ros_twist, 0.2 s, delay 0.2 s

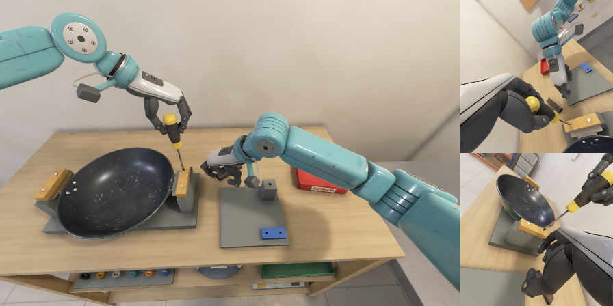R 459 3 142, 0 0 -100, 48 88 0, 23, tips 16 21 106, 17 73 108, 6 44 74. L 514 117 293, 1 0 -100, -29 96 0, 22, tips 15 -26 124, 24 -64 126, 6 -63 125. Base. Head -3 46. Camera 144 -4 576, 70 -4 -72, -5 -100 0

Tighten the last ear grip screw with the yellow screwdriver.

right_twist: {linear: {x: 0.000, y: 0.000, z: 0.000}, angular: {x: 0.00, y: 0.00, z: 0.00}}
right_gripper: {position: 0.023}
right_thumb: {thumb_x: 0.000, thumb_y: 0.000, thumb_z: 0.000}
right_index: {index_x: 0.000, index_y: 0.000, index_z: 0.000}
right_middle: {middle_x: 0.000, middle_y: 0.000, middle_z: 0.000}
left_twist: {linear: {x: 0.002, y: 0.000, z: 0.029}, angular: {x: 0.00, y: 0.00, z: 0.34}}
left_gripper: {position: 0.008}
left_thumb: {thumb_x: 0.000, thumb_y: 0.000, thumb_z: 0.000}
left_index: {index_x: 0.000, index_y: 0.000, index_z: 0.000}
left_middle: {middle_x: 0.000, middle_y: 0.000, middle_z: 0.000}
cmd_vel: {linear: {x: 0.000, y: 0.000}, angular: {z: 0.00}}
head: {pan: 0.00, tilt: 0.00}
